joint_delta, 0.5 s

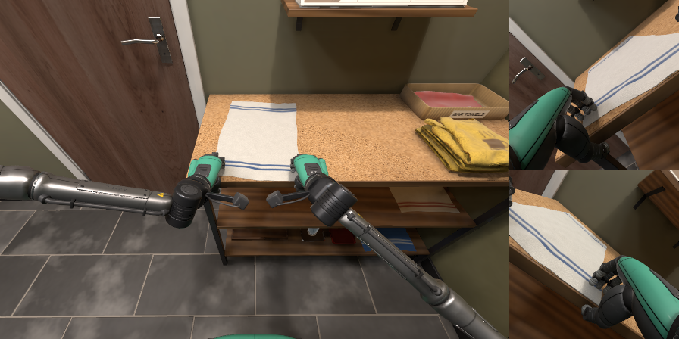R joints 21 33 -37 119 -10 -61 50, 540 -118 804, 42 1 -91, 91 6 42, 36, tips 15 22 124, 21 72 125, 4 74 126, -12 71 122, -28 70 109. L joints 98 42 -123 117 0 -65 111, 543 102 798, 43 -3 -90, -90 7 -43, 58, tips 15 -11 125, 21 -84 125, 4 -86 125, -13 -80 122, -27 -82 111. Torso joints 208. Base. Head 0 38. Camera 158 0 1255, 68 0 -74, 0 -100 0

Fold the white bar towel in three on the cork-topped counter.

R491506502517501489500483t500508500i500490500m500490500r500490500l501490500 L502509501518503491496485t500493500i500509500m500508500r500510500l499492498 B500500500
